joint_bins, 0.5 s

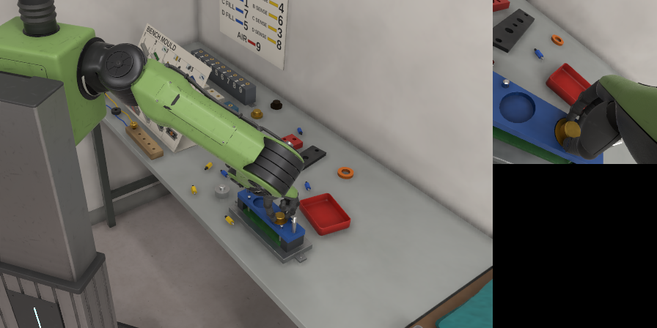R joints -51 70 121 -59 102, 276 -447 86, -2 -6 -100, 74 -67 2, 20, tips 14 30 124, 24 65 125, 5 64 125, -10 43 56. Torso joints 807. Base. Camera -812 -683 1085, 76 23 -60, 31 -95 2

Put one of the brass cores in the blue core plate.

127 129 128 129 130 63 126 112 132 130 138 131 128 136 130 128 128 128 128 128 128 128
